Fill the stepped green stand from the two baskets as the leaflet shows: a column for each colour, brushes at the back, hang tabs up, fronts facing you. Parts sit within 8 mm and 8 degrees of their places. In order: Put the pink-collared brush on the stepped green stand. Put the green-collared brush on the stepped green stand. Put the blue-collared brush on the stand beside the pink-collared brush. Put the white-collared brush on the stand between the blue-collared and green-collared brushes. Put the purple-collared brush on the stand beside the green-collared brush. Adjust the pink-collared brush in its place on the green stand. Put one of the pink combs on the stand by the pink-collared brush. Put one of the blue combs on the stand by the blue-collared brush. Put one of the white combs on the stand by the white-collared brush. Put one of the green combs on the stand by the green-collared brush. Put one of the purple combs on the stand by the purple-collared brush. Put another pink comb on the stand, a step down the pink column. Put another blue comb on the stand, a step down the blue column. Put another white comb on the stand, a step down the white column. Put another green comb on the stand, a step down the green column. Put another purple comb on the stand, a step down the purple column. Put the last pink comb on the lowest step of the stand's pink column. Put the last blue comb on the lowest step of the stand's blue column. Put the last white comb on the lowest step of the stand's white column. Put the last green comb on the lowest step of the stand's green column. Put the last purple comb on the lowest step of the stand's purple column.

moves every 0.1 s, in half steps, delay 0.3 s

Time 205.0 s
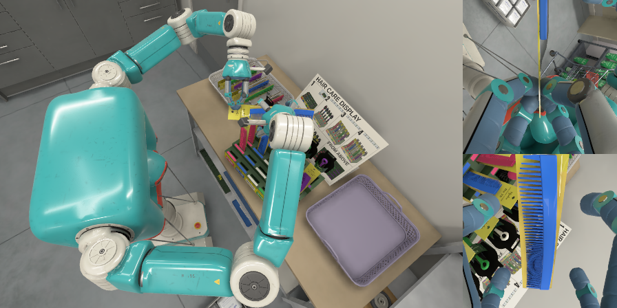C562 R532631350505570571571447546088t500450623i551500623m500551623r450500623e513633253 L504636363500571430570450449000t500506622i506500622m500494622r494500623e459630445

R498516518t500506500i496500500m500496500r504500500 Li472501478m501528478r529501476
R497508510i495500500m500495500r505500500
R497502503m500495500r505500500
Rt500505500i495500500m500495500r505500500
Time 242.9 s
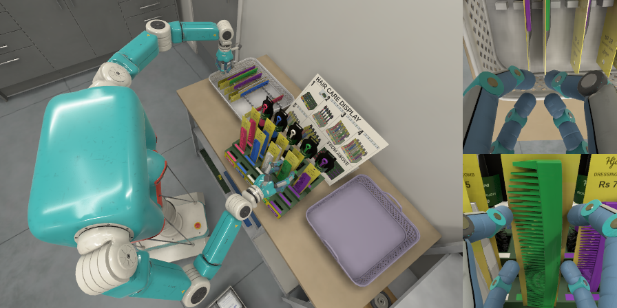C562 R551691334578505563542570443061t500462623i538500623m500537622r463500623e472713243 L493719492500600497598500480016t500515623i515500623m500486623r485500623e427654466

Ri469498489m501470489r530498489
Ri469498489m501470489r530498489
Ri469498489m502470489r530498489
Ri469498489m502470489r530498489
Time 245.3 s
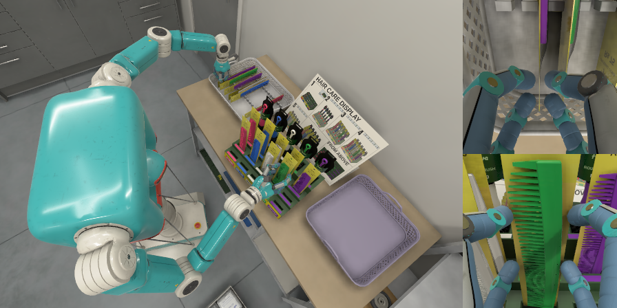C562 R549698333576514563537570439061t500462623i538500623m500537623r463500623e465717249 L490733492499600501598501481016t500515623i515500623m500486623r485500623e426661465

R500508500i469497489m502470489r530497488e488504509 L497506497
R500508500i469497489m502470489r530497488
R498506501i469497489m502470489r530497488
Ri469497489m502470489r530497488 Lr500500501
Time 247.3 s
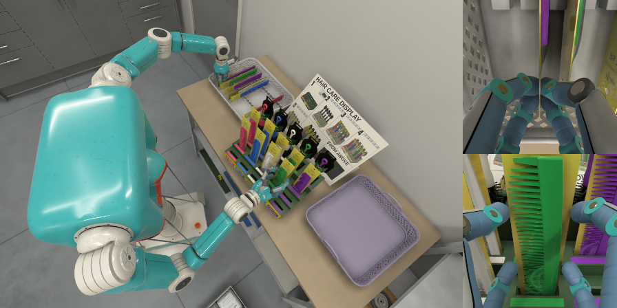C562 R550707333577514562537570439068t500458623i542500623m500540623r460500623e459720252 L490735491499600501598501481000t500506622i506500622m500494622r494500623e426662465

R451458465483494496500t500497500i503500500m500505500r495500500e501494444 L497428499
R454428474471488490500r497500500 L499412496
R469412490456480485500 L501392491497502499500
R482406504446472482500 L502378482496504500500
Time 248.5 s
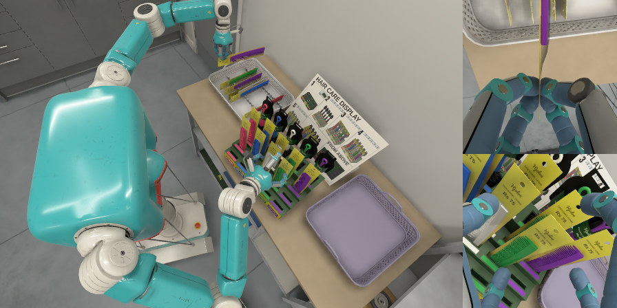C562 R536667329555546570578500438088t500449623i551500623m500551623r450500623e497686232 L492682473500599487596496471000t500506622i506500622m500494622r494500623e421640468

R488404509467446476500 L509408409480514497500e526468488
R488404509469444475500 L509412405479514495500e523462487
R488404509474444476500 L508418401481514494500
R490408512478442476500 L510426396479514495500
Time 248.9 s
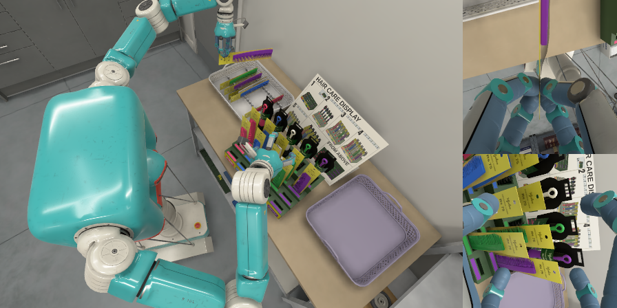C562 R534647331538559572592471474088t500449623i551500623m500551623r450500623e509660234 L494662453500596473592490462000t500506622i506500622m500494622r494500623e425635466

R491420522482440475500 L511436391478514493500
R492446537485444478500 L511446387478514493500
R497492555490460485500 L512456383480514492500
R500528562496476489500 L512464378480514492500
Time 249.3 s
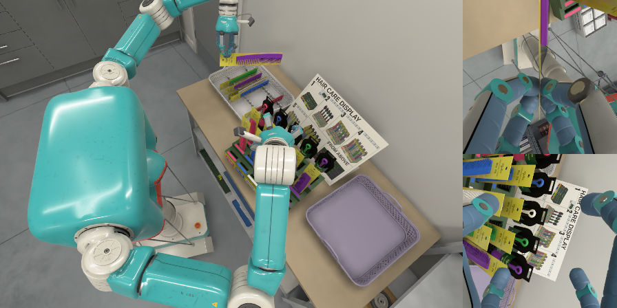C562 R531628334519567572586454520088t500449623i551500623m500551623r450500623e512642241 L497645431500591459587480455000t500506622i506500622m500494622r494500623e432629463

R503540552500486494500 L513476375480512492500
R503532535 L513484374480512492500i474501479m499527478
R500516517499498498500 L512492372479512491500
L511496374481510490500
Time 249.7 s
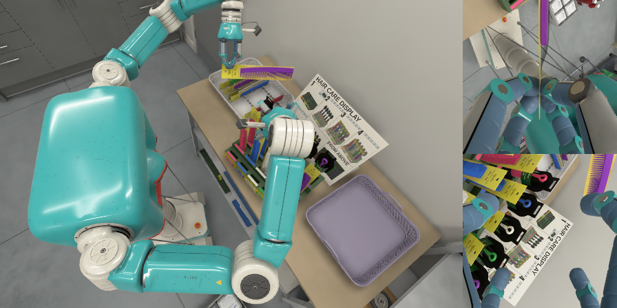C562 R531628346507570571572447545088t500449623i551500623m500551623r450500623e514637253 L500637405499584446580469449000t500506622i506500622m500494622r494500623e441628459

L510498385484508491500i474501479m499526478r529501475
L508498401485508493500i474501479m499526478r529501475
L505500428487506494500i474501479m499526479r529501475
L503498452492504496500i474501479m499526479r529501475
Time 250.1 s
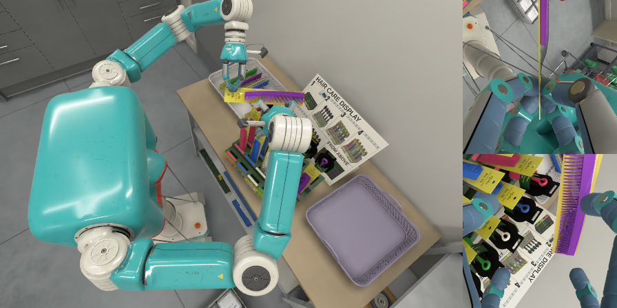C562 R531632349506570571571447547088t500449623i551500623m500551623r450500623e514639256 L503636378499576435574457448000t500506622i506500622m500494622r494500623e452631451

L500498478i474501479m499526479r529501475
L498498494499500498500i474501479m499526479r529501475
Li474501479m499526479r529501475
L498496501i474501479m499526479r529501475
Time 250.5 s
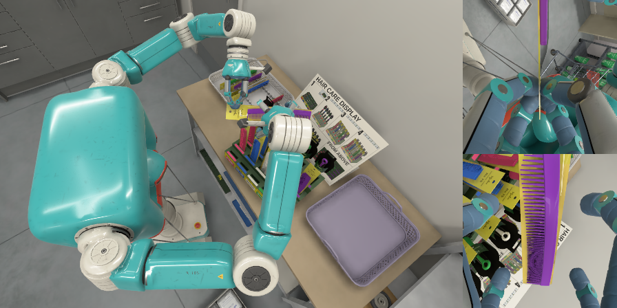C562 R531631349506570571571447546088t500449623i551500623m500551623r450500623e514639256 L504636363499572430570451448000t500506622i506500622m500494622r494500623e460633445

R496500501 Li474501479m499526479r529501475
R496510512501502504500 Li474501479m499526479r529501475
R496520523500502506500 Li474501479m499526479r529501475
R495524527500502504500 Lt499481486i474501479m498526479r529501475
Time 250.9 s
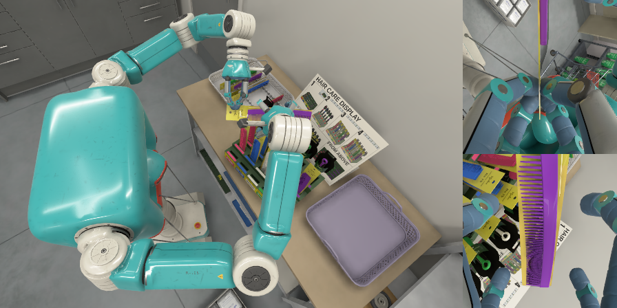C562 R531631349506570571571447546088t500449623i551500623m500551623r450500623e514639256 L504636363499571430570450449000t500506622i506500622m500494622r494500623e460634445

R495524527499502503500 Lt499481486i474501479m498526479r529501475
R496520523501502502500 Lt499481486i474501479m498526479r529501475
R497514516t500506500i495500500m500494500r506500500 Lt499481486i474501479m498526479r529501475
R496508508 Lt499481486i474501479m498526479r529501475
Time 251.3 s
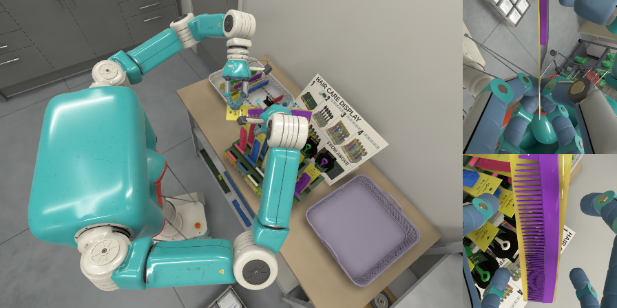C562 R531636354505570571573449545088t500449623i551500623m500551623r450500623e514641259 L504636363499571430570450449000t500506622i506500622m500494622r494500623e460633445

R497502503i495500500 Lt499481486i474501479m498526479r529501475
Rt500505500i495500500m500495500r505500500 Lt499481486i474501479m498526479r529501475
Rt500505500i495500500m500495500r505500500 Lt499481486i474501479m498526479r529501475
Rt500505500i495500500m500495500r505500500 Lt499481486i474501479m498526479r529501475
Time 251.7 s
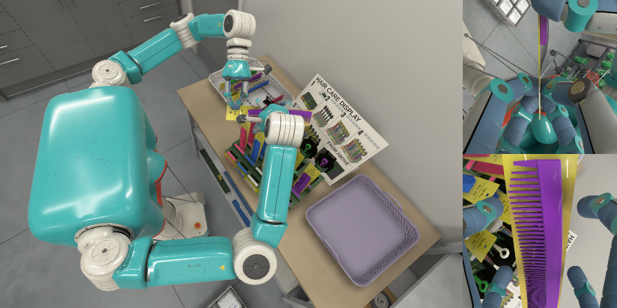C562 R531640357505570571574450545079t500454623i547500623m500546623r454500623e514643261 L504636363499571430570450449000t500506622i506500622m500494622r494500623e460633445

Rt500505500i495500500m500495500r505500500 Lt499481486i474501479m498526479r529501475
Rt500501500i495500500m500500501r505500500 Lt499481486i474501479m498526479r529501475
Rt500502500i497500500m500497500r503500500 Lt500487492i482501488m499518488r521501485
Rt500511498i484500497m500483497r516500497 L498496501t500497498i495500497m500505497r505500497
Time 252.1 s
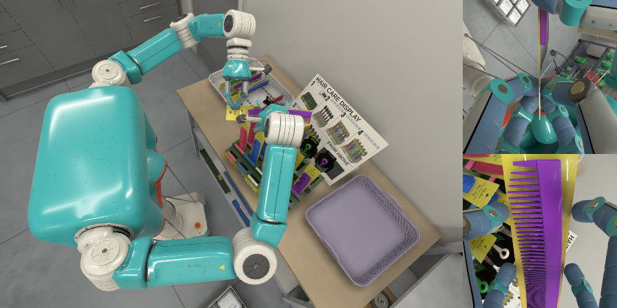C562 R531640357505570571574450545070t500459623i542500623m500542623r459500623e514643261 L504636363499571430570450449000t500506622i506500622m500494622r494500623e460633445

Rt500520495i472500492m500470491r528500492 Lt500501500i501500500m500499500r499500500
Rt500524492i466500487m500465487r534500487 L497494503t500502500i502500500m500498500r498500500
R497498493i468500488m500467488 L496488508t500503499i503500499m500497499r497500499
R497500474t500522493r532500488 L498474522t500505499i505500499m500495499r494500499
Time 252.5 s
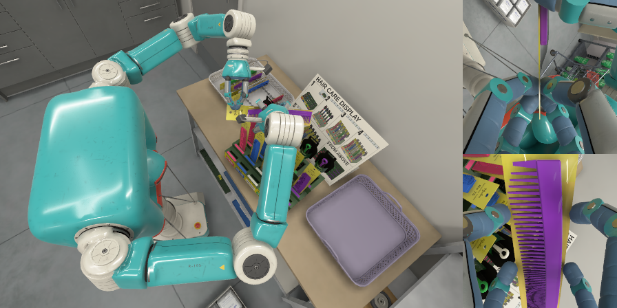C562 R531640357505570571574450545065t500461623i540500623m500540623r461500623e514643261 L504636364499571430570450449001t500507623i507500623m500493623r493500623e460633445

R500508453501508502500 L500460545t500505500i506500500m500495500r494500500
R507524444505526509500 L503450571503498501500i504500501m500496501
R514538446510542515500 L508466589510494505500
R518548451514552520500 L515522591518490508500i501500501
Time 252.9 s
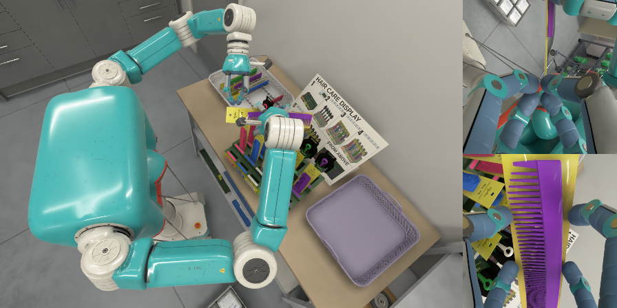C562 R531640353505570571574450544063t500462622i539500623m500539623r462500623e514644259 L504633367499571430570450449009t500511622i511500622m500489622r489500622e459632445

R522552456519558523500 L523574583523488511500
R523554457525560522500 L526602576526486512500
R523554457530558523500 L526606569525484510500
R522554456533556524500 L525608566525484510500
